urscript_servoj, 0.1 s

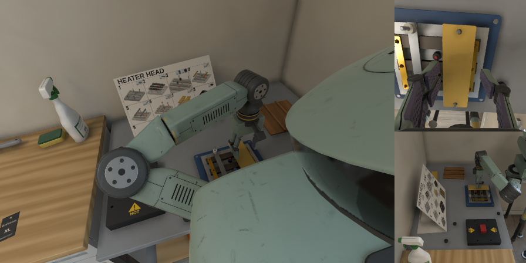R joints -70 111 60 136 54 94 103, 496 -36 943, 0 0 -100, 5 -100 0, 64. Torso joints 579. Base. Camera 106 176 1459, 71 -10 -69, -25 -96 -11
servoj([-1.2201, 1.9421, 1.0389, 2.3787, 0.9361, 1.6360, 1.8062])
rq_move(118)
set_torso([0.579])
set_base([0.000, 0.000, 0.0000])

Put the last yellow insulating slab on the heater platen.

servoj([-1.0782, 1.9623, 1.1132, 2.2374, 0.9843, 1.6563, 1.6262])
rq_move(114)
set_base([0.000, 0.000, -0.0001])
